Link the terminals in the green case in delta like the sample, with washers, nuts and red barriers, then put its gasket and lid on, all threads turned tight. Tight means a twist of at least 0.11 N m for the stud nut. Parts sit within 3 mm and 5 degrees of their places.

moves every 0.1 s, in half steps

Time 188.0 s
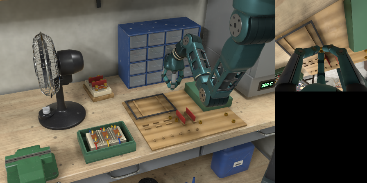C531 R543677555500600500584500445010t500487652i511507652m488507652e571644485

hold
R488500490500494500500
R471500481500486500500
R448500460500474500500
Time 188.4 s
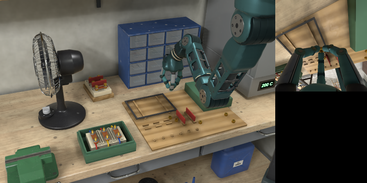C531 R539676552500600500587500451010t500487652i511507652m488507652e571644484

R429500441500462500500
R414500424500452500500
R407498419500446500500
R403500418500442500500
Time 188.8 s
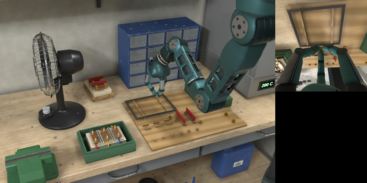C531 R522676537500600501599500483010t500487652i511507652m488507652e566645480

R402500420498440500500
R404500420498438500500
R406500422498436502500
R410500423498434502500
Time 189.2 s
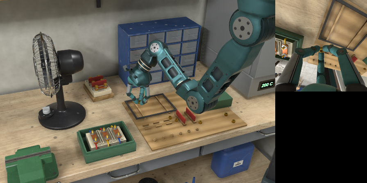C531 R502676521500600500596500528010t500487652i511507652m488507652e558644478

R413498428500434502500
R417498430500434502500
R420500433498434500500
R424500436498434500500
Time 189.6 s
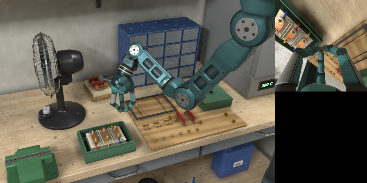C531 R485676506501600500573499569010t500487652i511507652m488507652e547640478

R425500440500436502500
R429500441500436502500
R431498441498436500500
R435500444498438500500
